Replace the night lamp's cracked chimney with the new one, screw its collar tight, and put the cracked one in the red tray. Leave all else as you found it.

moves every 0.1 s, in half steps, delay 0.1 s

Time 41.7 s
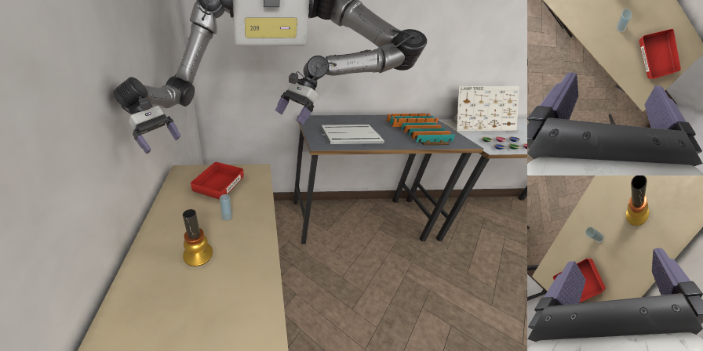C534 R425592433552577462434508426094e413577528 L526582467453581465434494575094e627532497

hold
R506496495496496502500 L507504492494496505500
R518492487493492504500 L520512481483492511500
R529488481489486505500 L535516471477488516500
R532488479488484508500 L544514467470486517500
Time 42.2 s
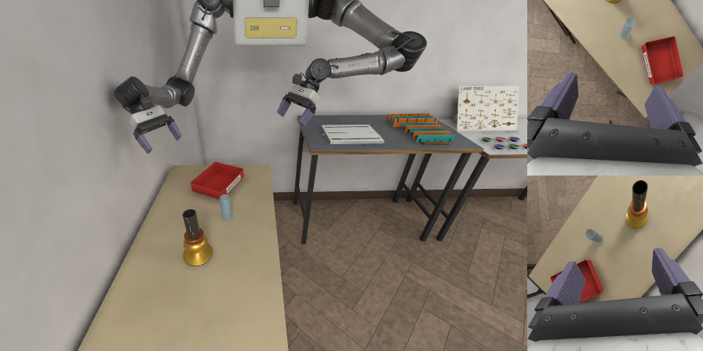C534 R428591430552576462438503422094e414577526 L530584464450574455431497572094e631535503

R533486477488484508500 L552508461469486518500
R535484476486484507500 L556502459468486516500
R538482474486482507500 L564492453466488517500
R541482475484480508500 L567484451466490517500
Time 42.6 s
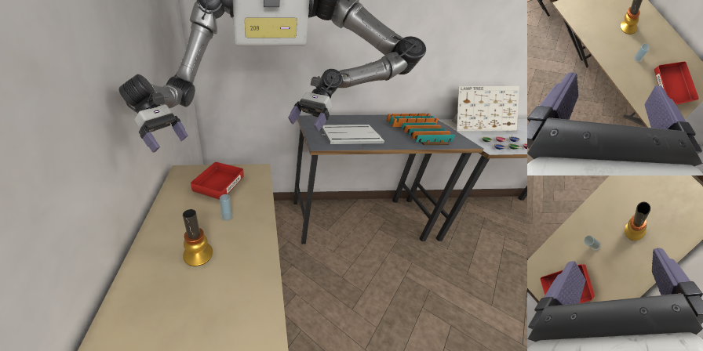C534 R435588426552576461446494416094e415576523 L539585457448558438425503566094e637539513

R542480472483478511500 L569474446466494517500
R545478473481478512500 L570464438466498517500
R547474472481476512500 L567454433469504518500
R549474473481476512500 L563446429471508519500
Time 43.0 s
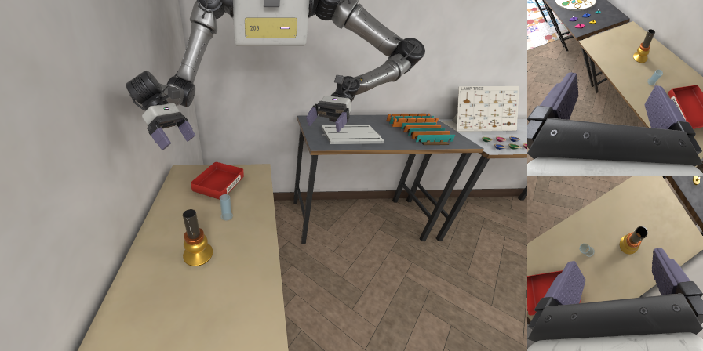C534 R443584421553575460460479410094e417574518 L554579445444535425422509562094e643541525

R551474472479476512500 L556440423474514520500
R549474473479476511500 L548438422479518520500
R548474476479476511500 L541434421484522517500
R547474477481478512500 L534434420491526513500
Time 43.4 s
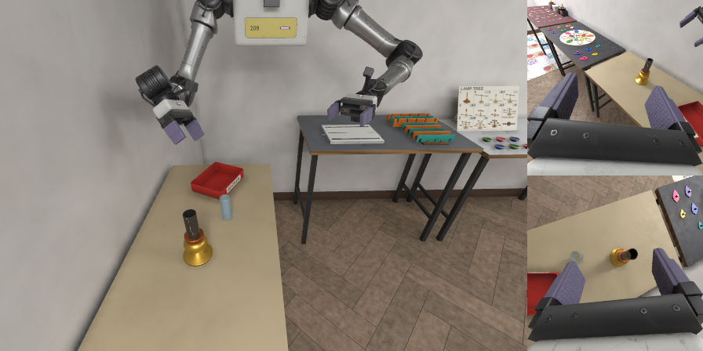C534 R454578416554573458479464409094e420572512 L565567430433515428428510569094e643543529

R546474479481478512500 L529432419496528511500
R544474480481478512500 L522432418502530508500
R543476483481478512500 L514434420507530501500
R544476485481480512500 L510432421511530495500e469428406
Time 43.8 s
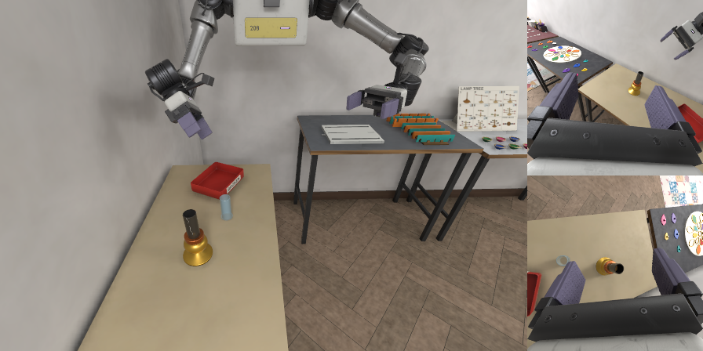C534 R463573412554572457497450413094e423570507 L571553413419508443443506582094e640537516

R542478486483482511500 L511430423514528488500e462418405
R538478488483482511500 L510428426516524483500
R530480489487484509500 L510434435516518479500
R523484493488488508500 L508444449513512478500
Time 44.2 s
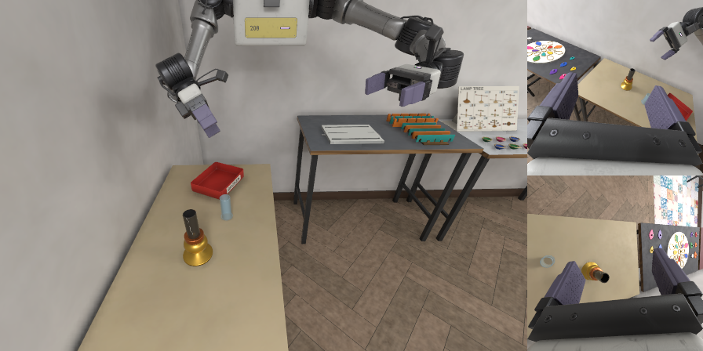C534 R472568408555571455514439422094e426567502 L573537396410523462461501592094e630518494

R516492496493492504500 L506464468508508485500
R508496498496496502500 L503484487
hold
L500500500
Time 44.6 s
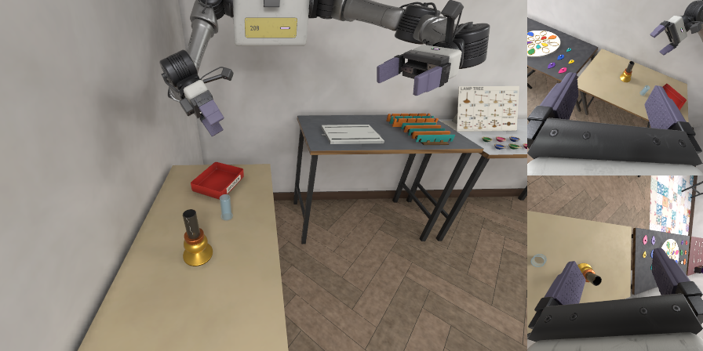C534 R474567408555570455518437424094e426567500 L574533392411531466465500594094e626512489

hold
hold
R502500499
R508496498496496502500
R520488495489490505500
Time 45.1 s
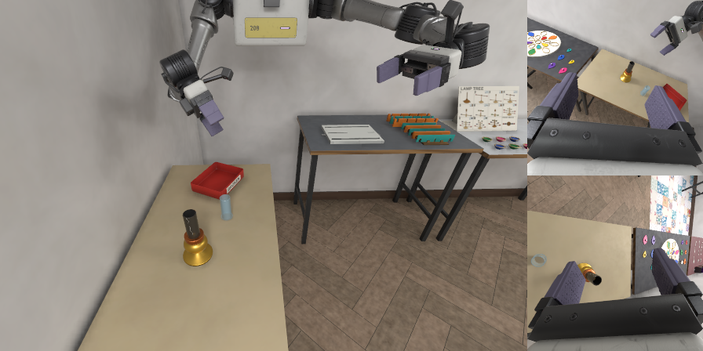C534 R474567408555570455518437424094e427567500 L574532392411531466465500593094e626512489

R536478491483484511500
R549470487479476515500e509480473
R562460485472470521500e510472466
R573452486465464524500e512468461 L500500500
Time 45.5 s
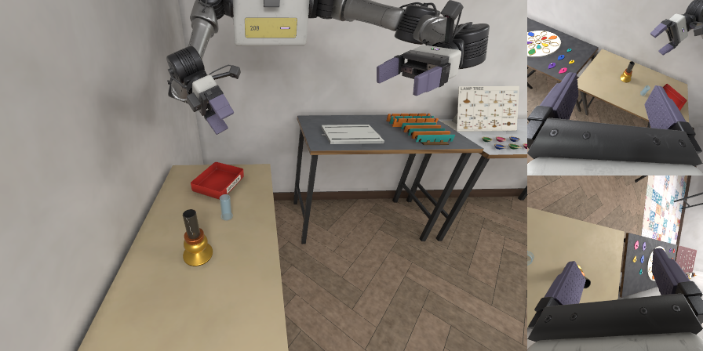C534 R481563406555569453530431434094e428565497 L574533392411531466464500593094e626512489

R588446488458458528500e519464457
R598442489452452533500e522458454
R606436492445448538500e524448450
R611432498439444544500e525442447
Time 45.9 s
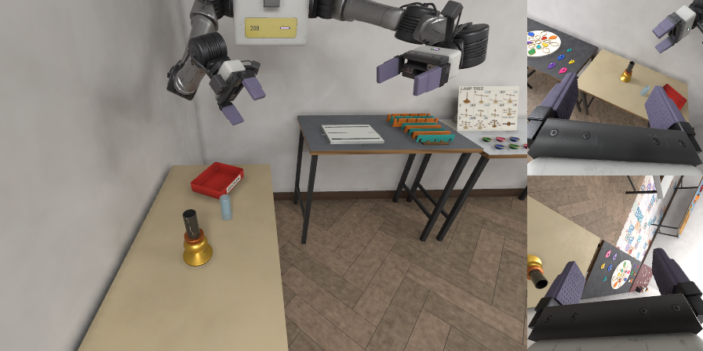C534 R498552404556566450559426468094e432557488 L574533392411531466464500593094e626512489

R614432505435440548500e527436446
R615434512431436554500e530430447
R614438517428434558500e530422449
R612444522424434563500e530416452
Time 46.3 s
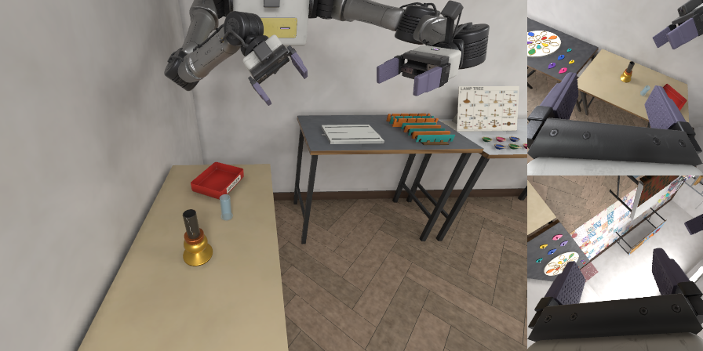C534 R524537405557560444582457537094e439540475 L574533392411530466464500593094e626512489

R603452527420434564500e528412457
R595460529420434569500e528408462
R583468528419434571500e528402466
R573478526418436577500e529402472
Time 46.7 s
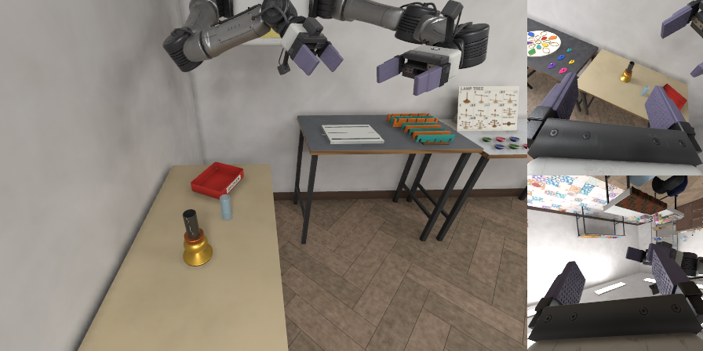C534 R543528410558554439563517575094e444526468 L574532392411530466464500593094e626512489

R559484524418438577500e525400479
R545492518420440578500e521400485
R530498510423442579500e520402490
R517502503426446580500e521402496
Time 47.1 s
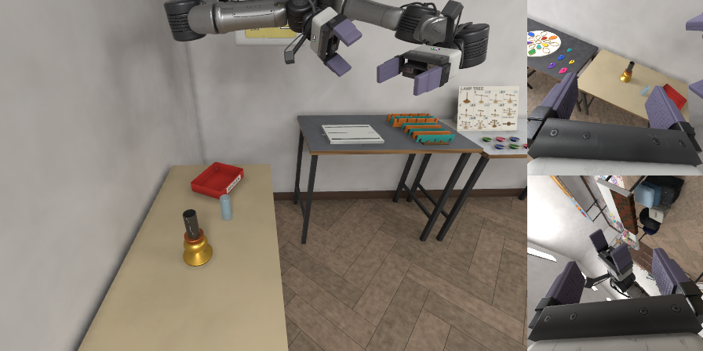C534 R557525415558547434494583555094e450501463 L574533392411530466464500593094e626513489

R504502494427452579500e519406502
R493498486431456577500
R481502480438460573500
R473498478444464571500
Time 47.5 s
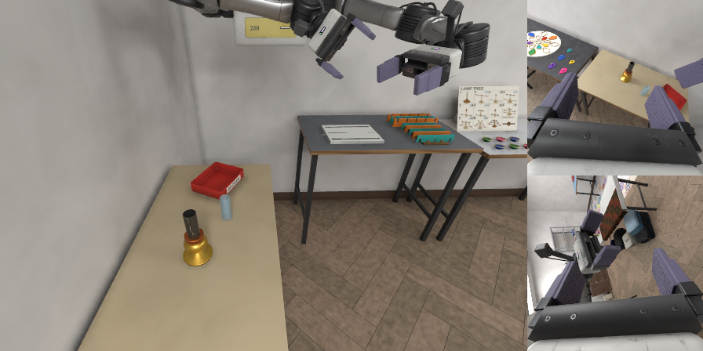C534 R557525413557544431442582505094e453487464 L574532392411531466464500593094e626512489

R469494473450468565500
R466490472456474560500e513428518
R463488471461478553500
R465488475467480546500
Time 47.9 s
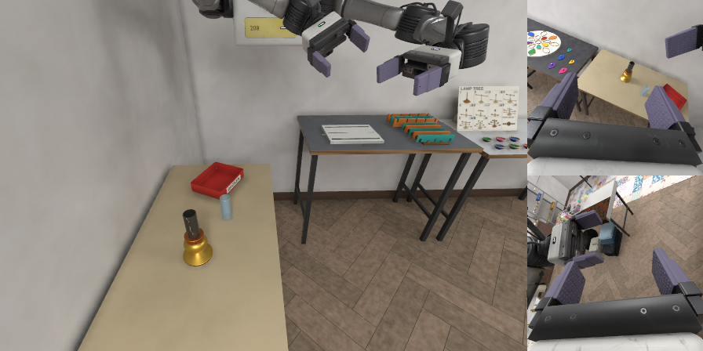C534 R550524408552543426415536461094e456469467 L574533392411530466464500593094e626512489

R469488478473484540500
R476490483479490530500
R482492487487494522500
R487496493491496513500
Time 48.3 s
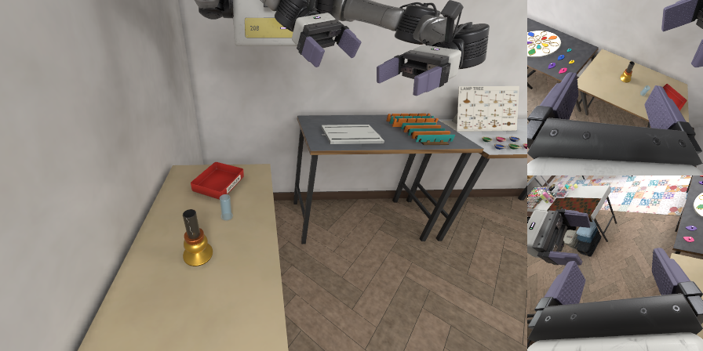C534 R544522403549542424415505448094e458462470 L574532392411530466464500593094e626512489

hold
hold
hold
B500500498
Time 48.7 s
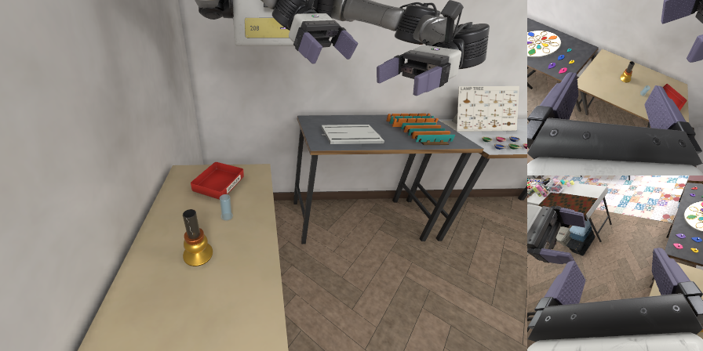C534 R543521402548542423415500447094e458461470 L574533392411531466464500593094e626512489

B500500489
B500500476
B500500461
B500500447
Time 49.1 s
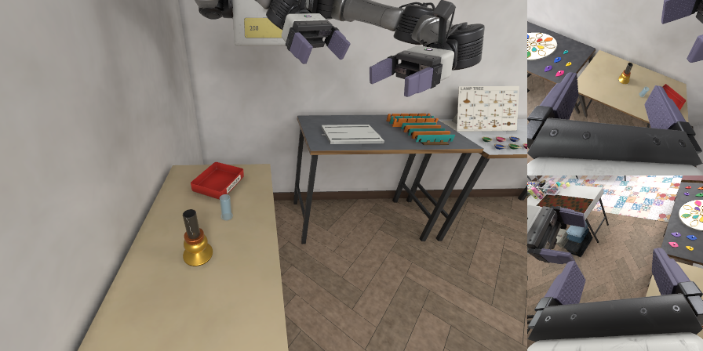C534 R536521401545542421413500451094e455461472 L566533390410531470469500595094e623512485

B500500436
B500500429
B500500424
R500500500 B500500422
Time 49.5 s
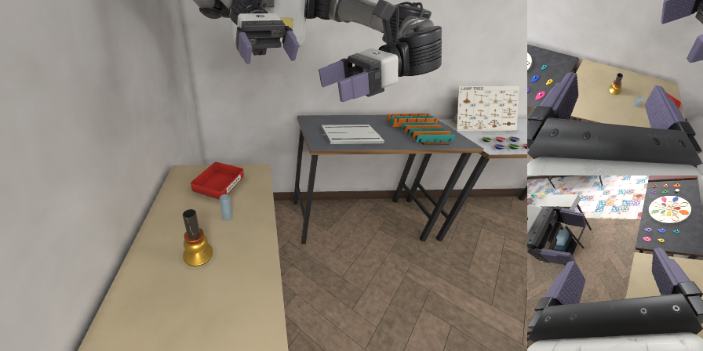C534 R505521399529542414405500468094e439461483 L532533382406530487487500599094e607512467

B500500423
B500500428
B500500436
B500500446
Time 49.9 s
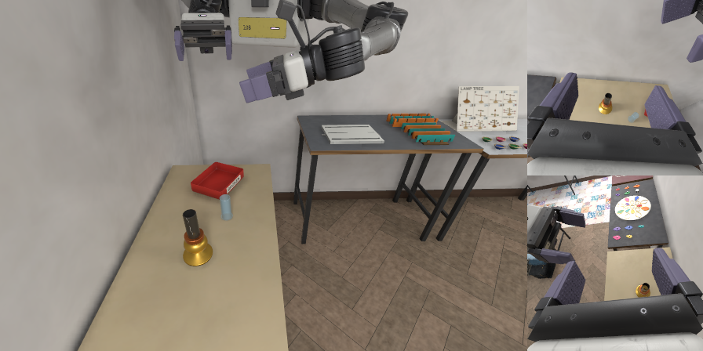C534 R468521404510542410401500489094e421461500 L492533382405530508508500600094e583512448

B500500459
B500500473
B500500487
hold
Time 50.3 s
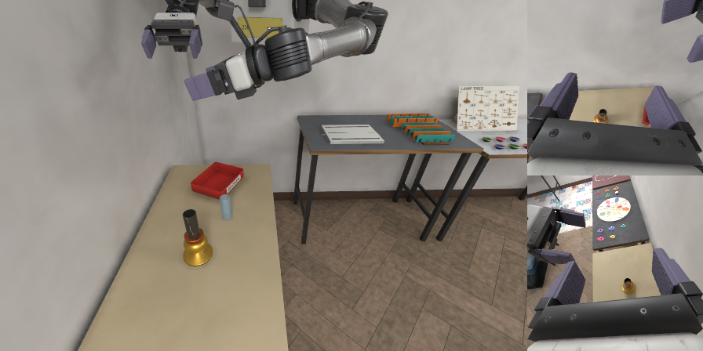C534 R451521410501542409400500499094e413461512 L471533385406531518519500598094e566512440

hold
B500500500
R500502500 L500504500
R500508500e500508500 L500508500e500508500
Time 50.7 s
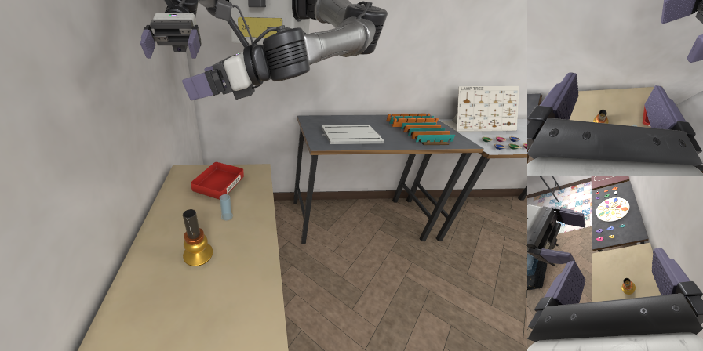C534 R451521410500542409400500500094e413461512 L471533385406531518519500598094e566512440

R500516500e500518500 L500516500e500516500
R500524500e500524500 L500522500e500524500
R500528500e500530500 L500528500e500530500
R500536500e500536500 L500536500e500536500
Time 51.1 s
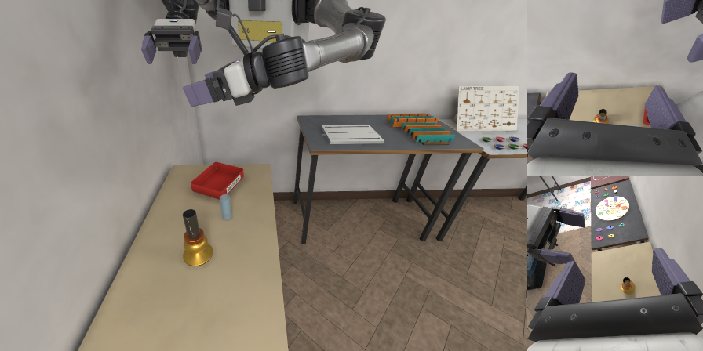C534 R451525410500542409400500500094e413465512 L471536385406530518519500598094e566515440

R500544500e500542500 L498544501e500542500
R500548500e500546500 L498548501e500546500
R500552500e497552499 L500552500e498550501
R500552500e497552499 L500552500e498550501
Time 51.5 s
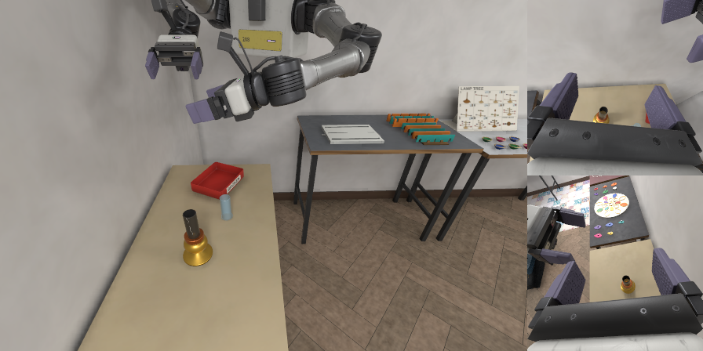C534 R451534410500542409400500500094e413473512 L471546385406531518519500598094e566524440

R500550500e497548499 L500550500e500548500
R500544500e500544500 L500546500e500544500
R500544500e500542500 L502544499e500542500
R500544500e500542500 L500542500e500542500
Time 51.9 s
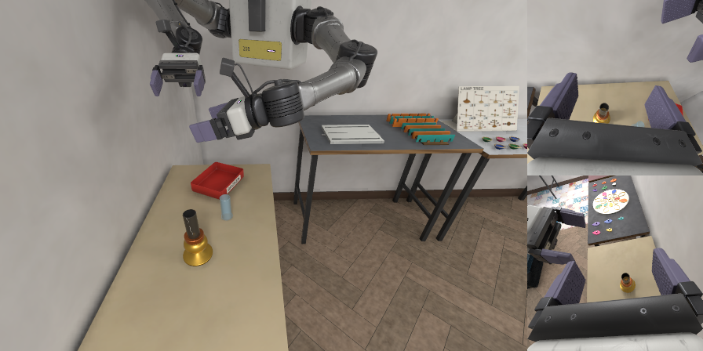C534 R451545410500542409400500500094e413485512 L471557385406531518519500598094e566536440

R500542500e500540500 L500540500e500542500
R500538500e500538500 L500538500e500540500
R500536500e498538501 L500538500e500538500
R500538500e498540501 L500540500e500538500
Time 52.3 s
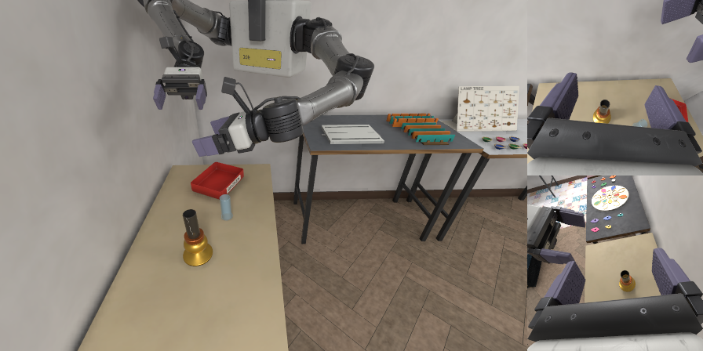C534 R451554410500542409400500500094e413494512 L471565385406530518519500598094e566544440

R500540500e500540500 L500540500e500540500
R500542500e500540500 L500540500e500540500
R500538500e501536502 L500536500e500538500
R500538500e501538502 L500538500e500538500
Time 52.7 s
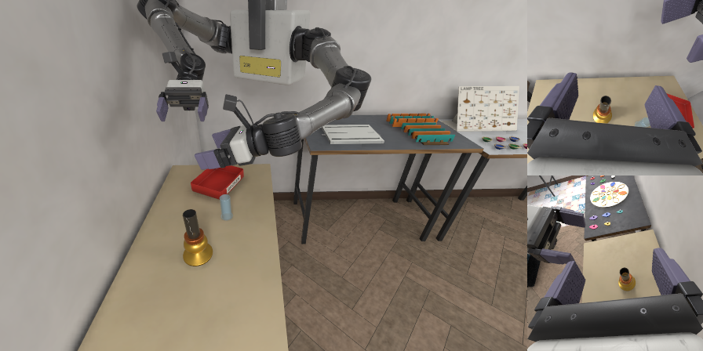C534 R451561410500542409400500500094e413500512 L471572385406531518519500598094e566550440

R500542500e500542500 L500542500e500542500
R500542500e500542500 L500542500e500542500
R501540502e500540500 L500540500e500540500
R500540500e500540500 L500540500e500540500
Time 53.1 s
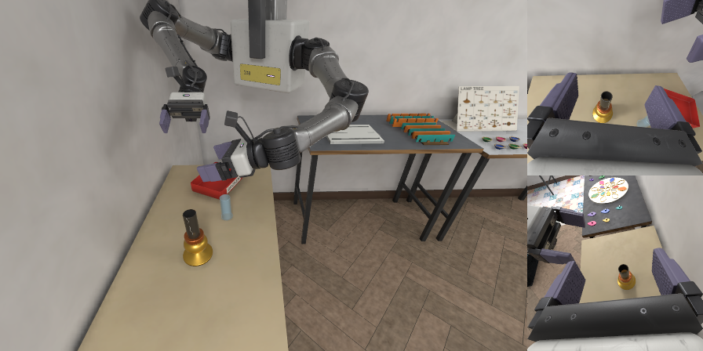C534 R451569410500542409400500500094e413508512 L471580385406530518519500598094e566559440

R500542500e500542500 L500542500e500540500
R500542500e500542500 L500542500e500542500
R500542500e500542500 L500542500e500542500
R500540500e500540500 L500540500e500542500
